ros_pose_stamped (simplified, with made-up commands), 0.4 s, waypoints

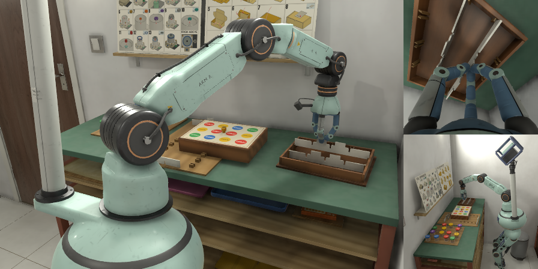R 557 -315 71, -5 0 -100, 100 -8 -5, 0, tips 0 -10 146, 5 4 146, -6 4 146. Base. Camera -569 -458 535, 82 44 -37, 45 -89 -5
pose: {position: {x: 0.5572, y: -0.3148, z: 0.0712}, orientation: {x: -0.735, y: -0.678, z: 0.017, w: 0.016}}
gripper: {position: 0.0000}
thumb: {thumb_x: 0.0000, thumb_y: -0.0102, thumb_z: 0.1462}
index: {index_x: 0.0051, index_y: 0.0041, index_z: 0.1459}
middle: {middle_x: -0.0062, middle_y: 0.0039, middle_z: 0.1459}
base: {forward: 0.0000, left: 0.0000, turn_left: 0.000}

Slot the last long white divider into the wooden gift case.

pose: {position: {x: 0.5573, y: -0.3137, z: 0.0620}, orientation: {x: -0.735, y: -0.678, z: 0.018, w: 0.014}}
gripper: {position: 0.0004}
thumb: {thumb_x: 0.0000, thumb_y: 0.0006, thumb_z: 0.1407}
index: {index_x: -0.0077, index_y: -0.0041, index_z: 0.1376}
middle: {middle_x: 0.0063, middle_y: -0.0038, middle_z: 0.1376}
base: {forward: -0.0001, left: 0.0001, turn_left: 0.000}
